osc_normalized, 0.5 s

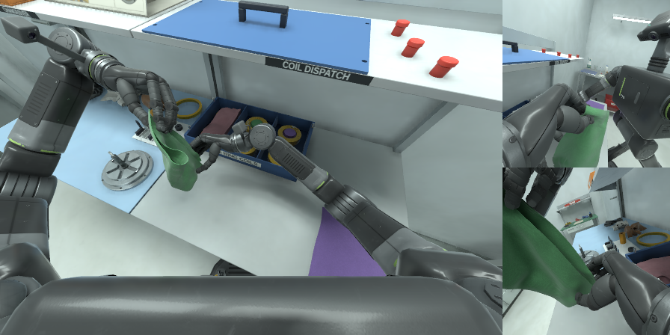R 371 174 161, -55 66 -51, 70 70 14, 38, tips 15 19 125, 21 71 126, 4 72 125, -12 72 122, -27 78 109. L 325 177 352, -74 -37 -56, -22 92 -32, 0, tips 16 -38 125, 22 -52 126, 4 -48 126, -12 -47 121, -28 -49 109. Base. Head 0 54. Camera 83 2 575, 55 0 -83, 0 -100 0

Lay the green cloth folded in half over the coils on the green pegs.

[0.000, 0.000, 0.000, 0.000, 0.000, 0.000, 0.60, 0.001, 0.046, 0.000, 0.000, -0.056, 0.000, 0.000, -0.048, 0.000, 0.000, -0.049, 0.000, -0.001, -0.036, 0.000, 0.000, 0.000, 0.000, 0.000, 0.000, 0.000, 1.00, 0.000, 0.000, 0.000, 0.000, 0.000, 0.000, 0.000, 0.000, 0.000, 0.000, 0.000, 0.000, 0.000, 0.000, 0.000, 0.000, 0.000, 0.000, 0.000, 0.000]
